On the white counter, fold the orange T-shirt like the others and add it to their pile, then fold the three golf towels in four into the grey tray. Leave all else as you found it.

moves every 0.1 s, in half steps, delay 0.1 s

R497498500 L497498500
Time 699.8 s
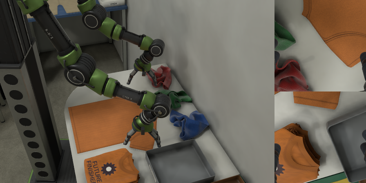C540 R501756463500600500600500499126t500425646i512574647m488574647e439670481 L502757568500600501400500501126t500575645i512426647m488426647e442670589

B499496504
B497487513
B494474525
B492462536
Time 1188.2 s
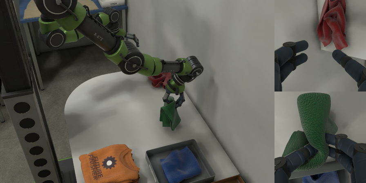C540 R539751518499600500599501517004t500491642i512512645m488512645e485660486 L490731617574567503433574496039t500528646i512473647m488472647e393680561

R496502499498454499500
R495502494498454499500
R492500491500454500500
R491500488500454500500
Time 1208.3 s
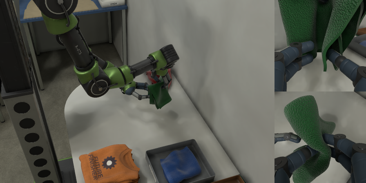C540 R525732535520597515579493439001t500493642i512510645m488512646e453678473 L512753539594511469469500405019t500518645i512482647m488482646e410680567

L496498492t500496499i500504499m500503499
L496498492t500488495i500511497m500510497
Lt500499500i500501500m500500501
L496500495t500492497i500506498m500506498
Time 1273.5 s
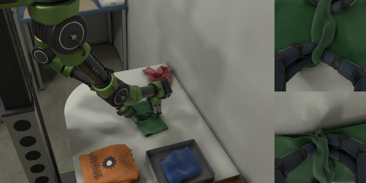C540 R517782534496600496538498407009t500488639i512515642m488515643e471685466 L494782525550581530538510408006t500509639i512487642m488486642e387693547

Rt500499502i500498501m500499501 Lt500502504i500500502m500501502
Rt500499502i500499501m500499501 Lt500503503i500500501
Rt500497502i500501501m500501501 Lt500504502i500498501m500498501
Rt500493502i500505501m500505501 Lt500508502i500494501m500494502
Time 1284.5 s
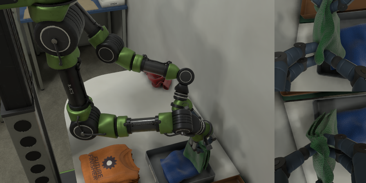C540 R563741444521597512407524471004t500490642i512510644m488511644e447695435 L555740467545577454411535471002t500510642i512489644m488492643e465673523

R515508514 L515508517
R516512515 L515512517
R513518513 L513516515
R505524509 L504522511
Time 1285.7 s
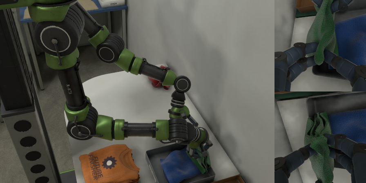C540 R561752445525596513408528472004t500490642i512510644m488511644e445695436 L554752468548575455412538471002t500510642i512489644m488492643e465673523

R463522489 L460522490
R463522489502500494500 L460522490502502494500
R464522488 L462522491502500494500
R466522489502500494500 L463524492502500494500
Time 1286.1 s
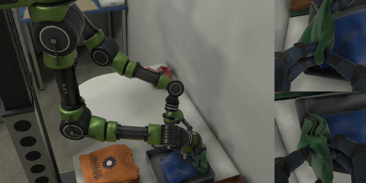C540 R555756443528595514409531472004t500490642i512510644m488511644e439696436 L548756466549575455413541472002t500510642i512489644m488492643e459677523

R466524489502500494500 L465522490502500494500
R466524489502502494500 L465524490502500494500
R466524489502502494500 L465522490502500494500
R466522489502502494500 L465524493502500494500
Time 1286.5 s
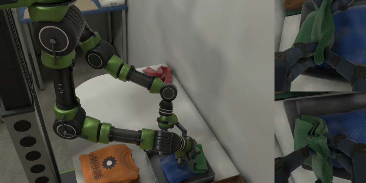C540 R550760441530594515410534472004t500490642i512510644m488511644e433695436 L542760465552573456414544473002t500510642i512489644m488492643e453681523

R466522492502500494500 L466522492502500494500
R466522492502500494500 L465524490502500494500
R467522490500500493500 L465522490500500493500
R466524489500500493500 L465524490m500517492
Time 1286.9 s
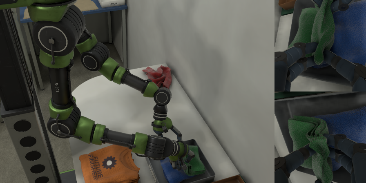C540 R544764440533593516411537473004t500490642i512510644m488511644e428695437 L537764463554572457416547473002t500510642i512489644m488492643e448684523

R467524490502500494500t500523487 L465522490502502494500
R467522490502502494500 L463522492502502494500
R469520491502502494500 L468520493
R472518491 L469520494501500496500
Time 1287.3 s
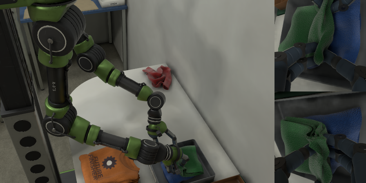C540 R540768438536592517412540473004t500490642i512510644m488511644e424694439 L533768461556571457417550474002t500510642i512489644m488492643e443686524

R475516493501500496500 L475516493501500496500
R481512495 L478512496501500496500
R485508496 L484508498
R492504497501500498500
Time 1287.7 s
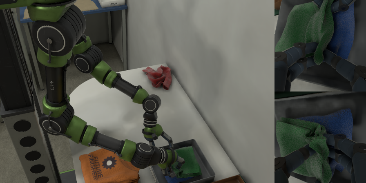C540 R536771437539591517413542473004t500490642i512510644m488511644e421694440 L529771460558570458419552474002t500510642i512489644m488492643e440688524

hold
L494500501
hold
hold
hold
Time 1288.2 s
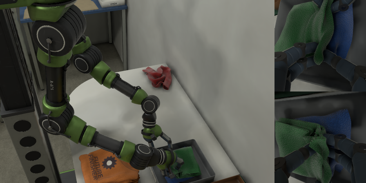C540 R535772437539590518414543473004t500490642i512510644m488511644e421694440 L528771460558569458419552474002t500510642i512489644m488492643e439688524

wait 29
R493498500 L493498500
R490496497 L488498499
R485496496 L484498498
R484496495 L482498497
R485496496 L484496498
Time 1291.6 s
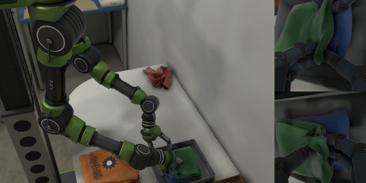C540 R534772437539590518414543473004t500490642i512510644m488511644e420693440 L527771460558569458419552474002t500510642i512489644m488492643e438689524

Rt500521488i500483492m500483492 L487496497t500479489i500517492m500515493
R494496498t500518491i500486494m500485494 L490496500t500483492i500514494m500512495
R496496499t500517492i500487495m500487495 Lt500485493i500513495m500511496
Rt500511495i500492497m500491497 L496496502t500490496i500509497m500506498
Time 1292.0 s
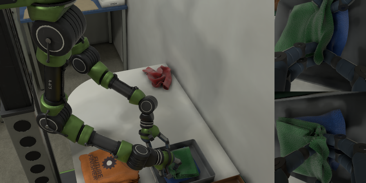C540 R532771436539590518414543473004t500490642i512510644m488511644e419693441 L525771459558570458419552474003t500510642i512489645m488492644e437689525

R497496500t500499500i500502500m500501500 L496496502t500502501i500499500m500497501
R497494500t500489503i500510502m500510502 L496494502t500512503i500491501m500488502
R497494500m500509502 L497494500t500510503i500493501m500490502
R497494500t500484502i500514501m500514501 L497492500t500516502i500486501m500484501
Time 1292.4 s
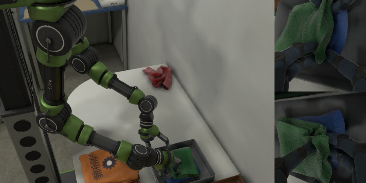C540 R532771436539590518414543473016t500483644i512517646m488516646e419693441 L525770459558570458419552474016t500517644i512484646m488484646e436689525

R497492500t500492501i500506500m500506500 L496492499t500506501i500494501m500494501
R494492501t500493500i500507500m500507500 L496492499t500507500i500492500m500493500
R493490500 L493490500i500496500
R487488497500500503500 L487488497499500502500
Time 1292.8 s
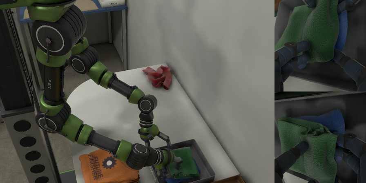C540 R532770436539590518414543473037t500472645i512526647m488526647e418693441 L525769459558570458419552474036t500527646i512474647m488474647e436690525

R482484497498500506500 L482484497499500504500
R478480496497500508500 L479480494498500506500
R478476496497500508500 L479476494497500508500
R484474495497500508500 L482474494495500509500
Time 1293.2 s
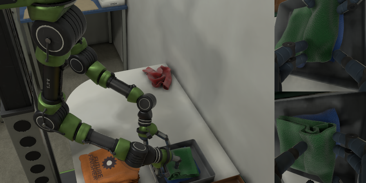C540 R529767435536592517412540473040t500471645i512528647m488528647e416692442 L522767458557571458418550473040t500529646i512472647m488472646e434690526

R487472497497500510500 L487472497497500510500
R493470500497500510500 L491470498497500510500
R496466499496500512500 L494466501496500512500
R496462499496500512500 L496462499496500512500
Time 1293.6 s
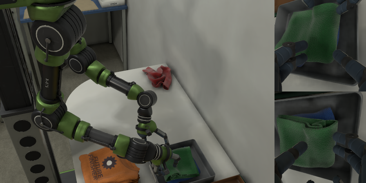C540 R528763434531594515410534472040t500471645i512528647m488528647e414692443 L520763458552573456415545473040t500529646i512472647m488472646e433691527

R497460500495500514500 L497460500495500514500
R497462500496500512500 L497462500496500512500
R499466502497500510500 L499466502497500510500
R499476502 L499476502
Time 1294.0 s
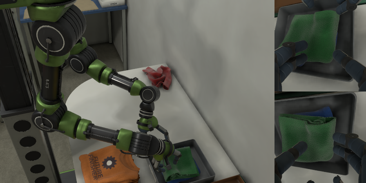C540 R527757434524596513408527472040t500471645i512528647m488528647e415692442 L520757458547576455412537471040t500529646i512472647m488472646e434691527

R499486502499500504500
L497494500499500502500
hold
hold
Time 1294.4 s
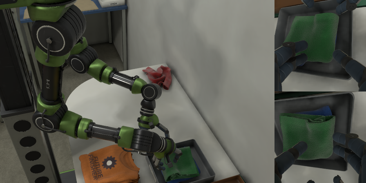C540 R527755434522597513407524471040t500471645i512528647m488528647e415692441 L520754458545577454411535471040t500529646i512472647m488472646e434690527

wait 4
R498498503
hold
hold
hold
B500501500
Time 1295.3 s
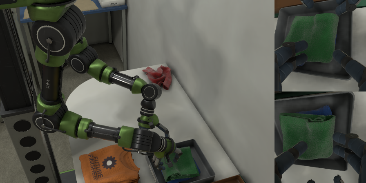C540 R527755435522597513407524471040t500471645i512528647m488528647e415692441 L520754458545577454411535471040t500529646i512472647m488472646e434690527

B500509500
B500524500
B500539500
R493494512 B499549500
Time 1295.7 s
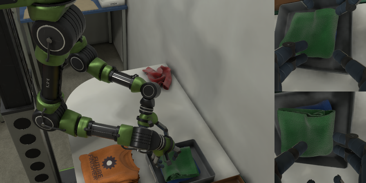C540 R526755439521597513407524472040t500471645i512528647m488528647e414692445 L518755462545577455411535471040t500529646i512472647m488472646e433690531

B499552500
B499549500
B500539500
B500524500
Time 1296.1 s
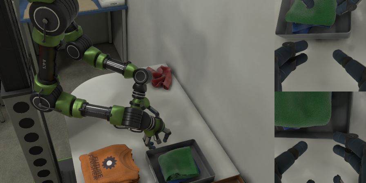C540 R518754463522597512407524471040t500471645i512528647m488528647e407692466 L510754486545576453411535471040t500529646i512472647m488472646e426691552

hold
hold
hold
hold
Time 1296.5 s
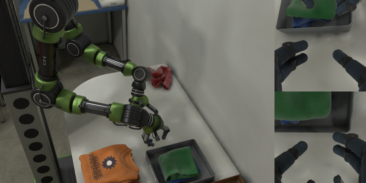C540 R518755465521597513407524472040t500471645i512528647m488528647e406692472 L510755488545577454411535471040t500529646i512472647m488472646e425690557

hold
hold
hold
hold
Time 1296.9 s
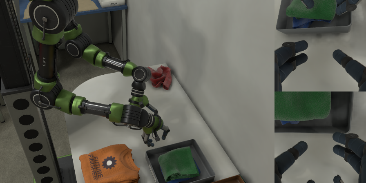C540 R517755465522597512407524471040t500471645i512528647m488528647e405692471 L510754488545576454411535471040t500529646i512472647m488472646e424690557

hold
hold
hold
hold
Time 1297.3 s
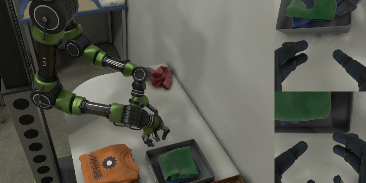C540 R517755465522597513407524471040t500471645i512528647m488528647e405692472 L510755488545577454411535471040t500529646i512472647m488472646e424690558

hold
L502496507500502497500
L507494513501504496500
L517490523503506490500
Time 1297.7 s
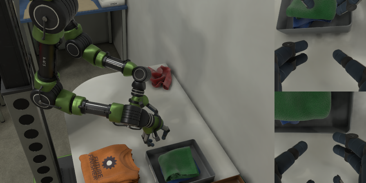C540 R517755465522597513407524471040t500471645i512528647m488528647e405692472 L510754488545576454411536472040t500529646i512472647m488472646e424690558

L524486534504508485500m500499500
L531482549505512481500
R498498503498498499500 L536478558504514478500
R497498510495486496500 L537476566504516475500
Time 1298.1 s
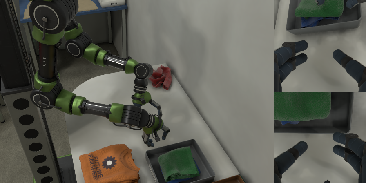C540 R517755465522597513407524471040t500471645i512528647m488528647e405692472 L515752494549573453413543477040t500529646i512472647m488472647e424691559

R498498519490472493500t500501500i500499500m500499500 L536478571505516474500t500501500i500499500
R498498532486462489500m500499500 L534478574507516475500
R497496543484458488500m500499500 L531478577508518476500
R498496552484456488500m500501500 L529478580510518477500
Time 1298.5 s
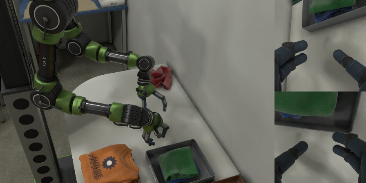C540 R517755467523597511412526459039t500471645i512528647m488527647e405692471 L521749504554568450417554485041t500530646i512472647m488471647e424691562

R497496553484456488500m500501500 L525478585510518477500t500501500i500499500m500499500
R498494552485456486500m500501500 L521480587510518477500
R498492549485456483500m500499500 L519480590511518479500
R498490549486456482500m500499500 L516482591513520480500
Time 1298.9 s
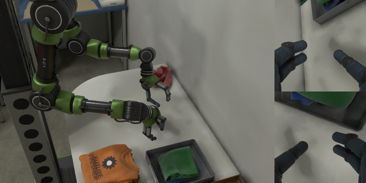C540 R518754476528596508427526437039t500471645i512527647m488528647e404692469 L526745518557563447424565497042t500530646i512471647m488471647e423692566

R498490549487456480500t500501500i500499500 L514484594515520481500i500499500m500499500
R497488550490456480500i500499500 L511486594513520483500
R497488550490456480500i500499500 L508486597514520485500
R495486552491456478500i500501500 L506486600514520485500
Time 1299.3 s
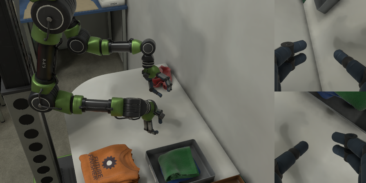C540 R518753484536593509449527419038t500472645i512527647m488527647e403692467 L529743533557560445432573510043t500531646i512470647m488470647e423692569

R495484552493456477500i500501500 L505488602515518487500t500501500m500499500
R493480552494458475500i500501500 L501490604515518487500
R490478553494458475500i500499500 L500492606516520489500
R487478553494458472500i500499500 L495492608517520491500
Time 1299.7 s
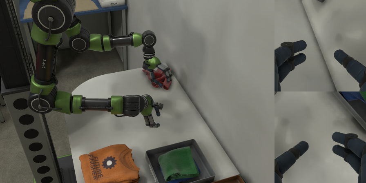C540 R518750494546588515477527407038t500472645i512527647m488527647e403692465 L530741552555560443441577525045t500531646i512470647m488470647e423692573

R484476553496458472500m500499500 L494494609516520492500t500501500i500499500
R481476554498460470500 L493496611518520493500
R479474554498460470500 L492496612516520495500
R476472555499460469500 L486496613516522495500
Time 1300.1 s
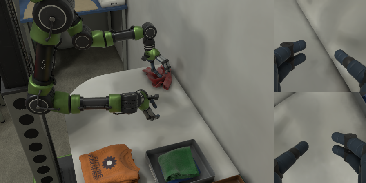C540 R516746502554581523501526404037t500472645i512526647m488527647e401691463 L530740567552563442448577537045t500532646i512470647m488469647e425691577

R476468555500460470500 L481498614515522497500t500501500i500499500m500499500
R475466556502462468500t500501500 L478498614517520498500
R473466555504462468500 L477498616516520499500
R467464556506464466500 L477498616516520502500
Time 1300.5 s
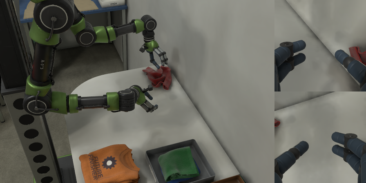C540 R513741511561571535527523406037t500472645i512526647m488526647e399690461 L528740586546566441455575549047t500533646i512469647m488469647e428690582

R463462552506464466500 L474498616516522502500i500499500m500499500
R458460551506464466500i500499500m500499500 L469500615516522502500
R457458550507464465500 L467498616515520504500
R453456547510464465500 L461498616514520505500
